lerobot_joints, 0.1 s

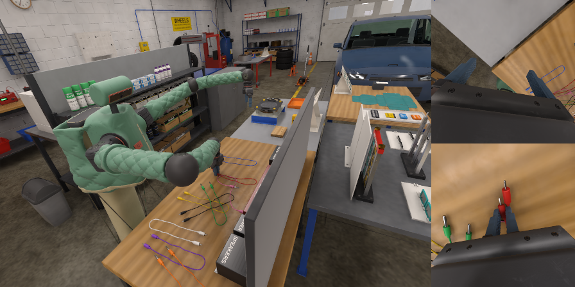R joints 102 31 -114 122 -91 70 126, 603 -24 16, 0 0 -100, 60 80 0, 13. L joints 109 58 -98 85 -81 99 -143, 838 494 283, -1 0 -100, 18 -98 0, 110. Torso joints 623. Base. Camera 755 -1054 814, -12 86 -49, 99 8 -10
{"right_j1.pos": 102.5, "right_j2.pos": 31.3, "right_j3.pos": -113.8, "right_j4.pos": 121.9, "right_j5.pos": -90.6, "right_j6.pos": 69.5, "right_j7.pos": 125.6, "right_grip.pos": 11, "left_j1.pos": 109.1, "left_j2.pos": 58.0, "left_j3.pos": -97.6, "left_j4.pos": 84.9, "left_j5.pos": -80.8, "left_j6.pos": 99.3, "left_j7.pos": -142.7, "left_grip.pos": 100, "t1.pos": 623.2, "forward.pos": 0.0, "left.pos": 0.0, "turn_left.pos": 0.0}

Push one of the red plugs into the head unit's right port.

{"right_j1.pos": 102.4, "right_j2.pos": 31.2, "right_j3.pos": -113.9, "right_j4.pos": 121.9, "right_j5.pos": -90.5, "right_j6.pos": 69.6, "right_j7.pos": 125.6, "right_grip.pos": 0, "left_j1.pos": 109.1, "left_j2.pos": 58.0, "left_j3.pos": -97.6, "left_j4.pos": 84.9, "left_j5.pos": -80.8, "left_j6.pos": 99.3, "left_j7.pos": -142.7, "left_grip.pos": 100, "t1.pos": 623.0, "forward.pos": 0.0, "left.pos": 0.0, "turn_left.pos": 0.0}
